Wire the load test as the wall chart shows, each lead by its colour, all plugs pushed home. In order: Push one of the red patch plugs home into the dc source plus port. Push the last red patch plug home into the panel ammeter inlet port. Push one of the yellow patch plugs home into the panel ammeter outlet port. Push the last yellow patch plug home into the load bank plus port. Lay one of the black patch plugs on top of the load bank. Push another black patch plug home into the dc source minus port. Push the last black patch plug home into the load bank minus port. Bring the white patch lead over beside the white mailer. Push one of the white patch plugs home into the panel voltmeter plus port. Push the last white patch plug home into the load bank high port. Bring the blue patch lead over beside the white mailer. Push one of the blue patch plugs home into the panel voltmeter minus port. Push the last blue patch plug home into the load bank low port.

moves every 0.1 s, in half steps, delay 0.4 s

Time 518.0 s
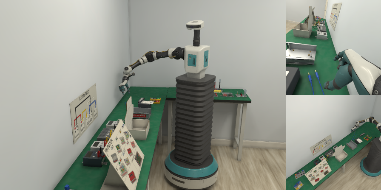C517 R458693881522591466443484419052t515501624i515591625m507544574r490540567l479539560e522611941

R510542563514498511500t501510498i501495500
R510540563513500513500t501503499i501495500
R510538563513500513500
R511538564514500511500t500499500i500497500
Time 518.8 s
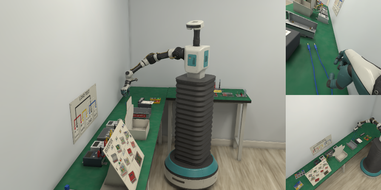C517 R458712908509598483446490416018t517523606i517568608m507544574r490540567l479539560e526616945

R510516530t500502499i500498499m499500500r500500499l500500499
R506504512503502502500t501506498i501496498m500500498r500500498l500500498
Rt500500501i499503501m500500501r500500501l500500501
hold
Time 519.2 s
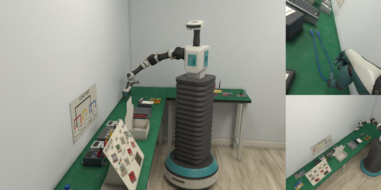C517 R460720920502600491447494415015t517525606i517567608m507544574r490540567l479539560e529620946

hold
hold
hold
hold
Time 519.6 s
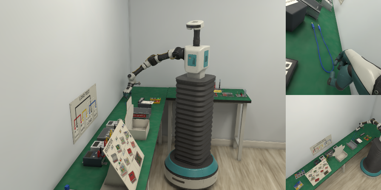C517 R461723925498600496446495416009t517529605i518564606m506544573r490540565l479539558e530621947

R502492497
hold
R502494497
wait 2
R507512498t500501500i500499500
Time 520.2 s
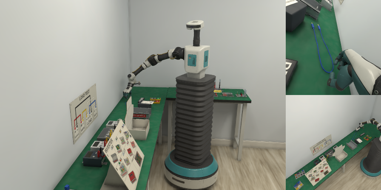C517 R460723925498600496446495416013t517527607i517567607m506544574r490540566l479539560e530621947

R509528495502502501500t501504499i501497499m500500499r500500499l500500499
R509536495t500502499i500498499m499500500l500499500
R505530496t501500500i500500501m500500501
R504522498t500499501m500500501l500500501
R502514497i500501501r500500501
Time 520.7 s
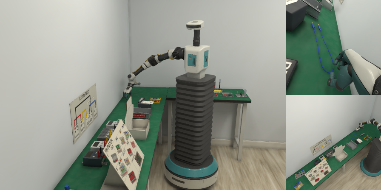C517 R461725925498600496446495416013t517527607i517566607m506544574r490540566l479539560e530622947

R502504497
hold
hold
hold
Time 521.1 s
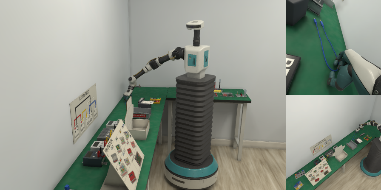C517 R461732925498600496446495416011t518529607i518566608m506544574r490540566l478539560e533631945

R502496497
R502498497
hold
R502498497
Rt500505500i500495500
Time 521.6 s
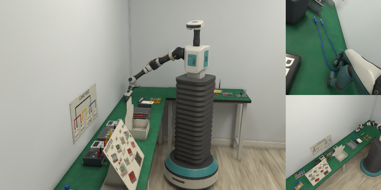C517 R461732925498600496446496416011t517528607i518566608m506544574r490540566l478539560e533632944

hold
Ri500494500
Ri501494500
Ri501495500
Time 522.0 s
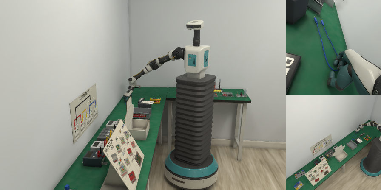C517 R461733925498600496446496416011t517529607i518566608m506544574r490540566l478539560e533633944

Rt500501500i501495500
R503498500t500503500i500495500
Rt500503500i500495500
Rt500503500i500496500
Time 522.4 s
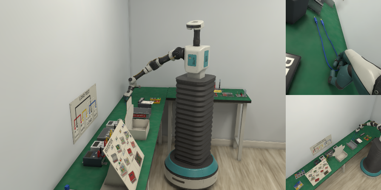C517 R461733925498600496446496416003t517533606i518560608m506544574r490540566l478539560e533633944

Rt500503500
Rt500503500i501495499
Rt500504500
R504498498t500504500
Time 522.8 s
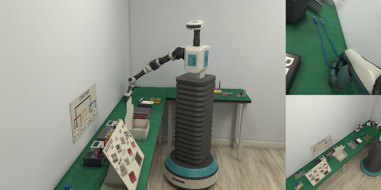C517 R461733925498600496446495416000t517536606i519553608m506543574r490540566l478539560e533633944

Rt500502499i500498499r500500499
Rt500504497i500495497m500500497r500500498l501500498
Ri501495496r500500497l501500497
R504498498t500505498i501495497m500500497r500500497
Rm500500497r500500497l501500497
Rm500500497r500500497
Rm500500497r500500497l500500498
Rm500500497r500500497l500500498
Rm500500497l500501498
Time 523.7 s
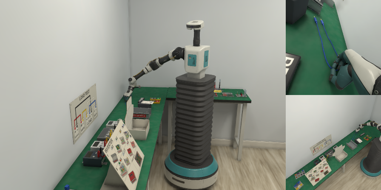C517 R461733925498600496446495416000t518538606i519551608m506544572r490540564l479539558e533633944

Rm500500497r499501498
Rm500501498l500501499
Rl500501499
Rr500502499l500501499
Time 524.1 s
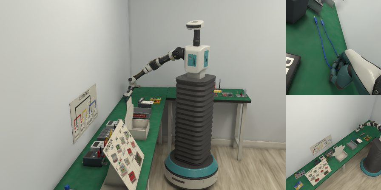C517 R461733925498600496446495416000t518538607i519551608m506544568r491540560l479539555e533633944

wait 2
R504490498t501507497i502493496m500500499r500501499
R504484498t501507496l500500499
R501476498i500493495
R502474497m500500499r500501499
R502472497i497494496
